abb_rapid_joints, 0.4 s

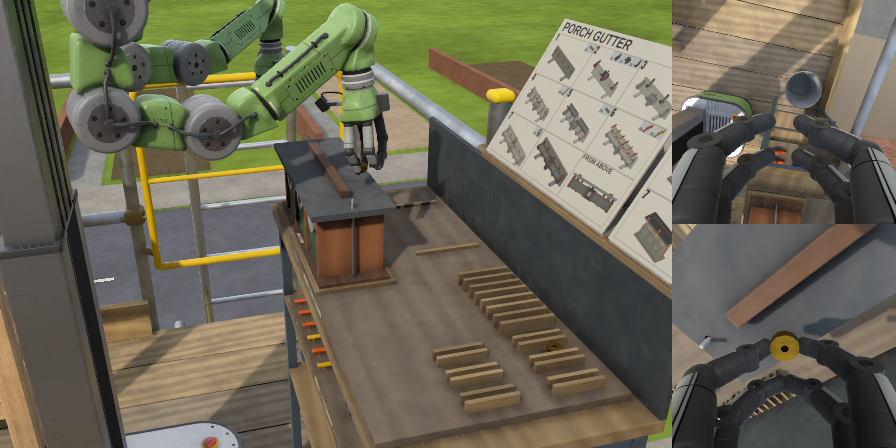R joints -13 -9 72 60 102 161 63, 514 -124 229, 11 -8 -99, 57 82 -1, 18, tips 18 -16 146, 18 18 146, -18 6 142, -18 -5 142. L joints 40 -10 79 42 123 144 -87, 421 480 187, 0 0 -100, 99 17 0, 15, tips 18 15 146, 18 -15 146, -18 -16 146, -18 15 147. Torso joints 830. Base. Camera 177 -1300 685, 20 88 -43, 97 -23 -2
T_ROB_R: MoveAbsJ [-13.1,-9.5,72.1,60.0,101.9,160.7,62.9], vmax, fine, tool0;
T_ROB_R: g_MoveTo 18.2;
T_ROB_R: Set_thumb [18.0,-16.2,145.5];
T_ROB_R: Set_index [18.4,18.0,145.9];
T_ROB_R: Set_middle [-18.4,5.5,141.7];
T_ROB_R: Set_ring [-18.4,-4.8,141.8];
T_ROB_L: MoveAbsJ [39.7,-9.6,78.8,41.8,123.1,143.9,-86.7], vmax, fine, tool0;
T_ROB_L: g_MoveTo 14.9;
T_ROB_L: Set_thumb [18.0,15.4,146.1];
T_ROB_L: Set_index [18.4,-15.5,146.4];
T_ROB_L: Set_middle [-18.4,-15.5,146.4];
T_ROB_L: Set_ring [-18.4,15.4,146.5];
Set_torso [829.8];
Set_base [0.0,0.0,0.0];

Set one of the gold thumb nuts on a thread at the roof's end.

T_ROB_R: MoveAbsJ [-26.8,-2.5,68.6,56.5,109.5,155.4,49.3], vmax, fine, tool0;
T_ROB_R: g_MoveTo 3.6;
T_ROB_R: Set_thumb [18.1,5.2,135.7];
T_ROB_R: Set_index [18.4,-12.6,131.6];
T_ROB_R: Set_middle [-18.4,-12.2,132.1];
T_ROB_R: Set_ring [-18.4,13.3,132.3];
T_ROB_L: MoveAbsJ [39.8,-9.6,78.8,41.8,123.1,143.9,-86.8], vmax, fine, tool0;
T_ROB_L: Set_thumb [18.0,15.5,146.1];
T_ROB_L: Set_index [18.4,-15.8,146.5];
T_ROB_L: Set_middle [-18.4,-15.8,146.5];
T_ROB_L: Set_ring [-18.4,15.8,146.6];
Set_base [0.0,0.2,0.0];
